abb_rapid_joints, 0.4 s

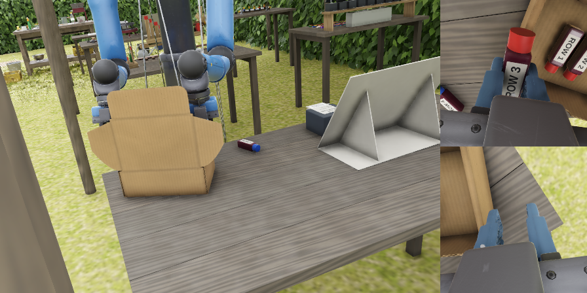R joints -15 0 107 -4 -90 13, 491 -123 116, 31 1 -95, 2 -100 0, 31. L joints -8 14 92 -3 -107 15, 514 163 121, 0 5 -100, 14 -99 -5, 26. Torso joints 768. Base. Camera 1539 328 536, -91 -11 -39, -8 99 -11
T_ROB_R: MoveAbsJ [-14.9,0.5,106.8,-4.2,-89.8,13.3], vmax, fine, tool0;
T_ROB_R: g_MoveTo 31.2;
T_ROB_L: MoveAbsJ [-8.4,14.1,92.5,-3.2,-107.0,15.3], vmax, fine, tool0;
T_ROB_L: g_MoveTo 25.5;
Set_torso [767.9];
Set_base [0.0,0.0,0.0];

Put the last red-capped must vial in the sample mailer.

T_ROB_R: MoveAbsJ [-15.0,0.4,106.9,-4.2,-89.9,13.5], vmax, fine, tool0;
T_ROB_L: MoveAbsJ [-13.5,16.8,88.7,-3.6,-106.2,10.7], vmax, fine, tool0;
T_ROB_L: g_MoveTo 22.6;
Set_base [0.1,0.1,0.0];
